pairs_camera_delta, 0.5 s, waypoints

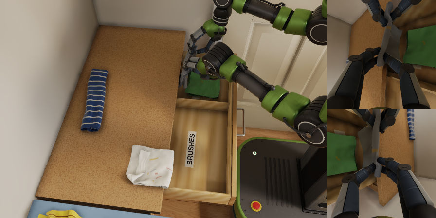R 111 -233 1240, -71 60 38, -69 -49 -53, 0, tips 0 -15 144, 12 -1 145, -12 0 145. L 99 -158 1189, -52 -16 84, 69 49 53, 0, tips 0 7 147, 12 -7 148, -12 -6 147. Base. Camera 1697, -3 -57 -82

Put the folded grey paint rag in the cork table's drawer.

R: position x=-3 y=+21 z=+31 rotation rx=+0.0 ry=+1.0 rz=-0.5 thumb thumb_x=+0 thumb_y=+17 thumb_z=-8 index index_x=+0 index_y=-13 index_z=-7 middle middle_x=+0 middle_y=-13 middle_z=-7 | L: position x=-2 y=+21 z=+31 rotation rx=-0.1 ry=+0.9 rz=-0.6 thumb thumb_x=+0 thumb_y=-24 thumb_z=-13 index index_x=+0 index_y=+20 index_z=-10 middle middle_x=+0 middle_y=+18 middle_z=-9 | base forward=+0 left=+0 turn_left=+0.0
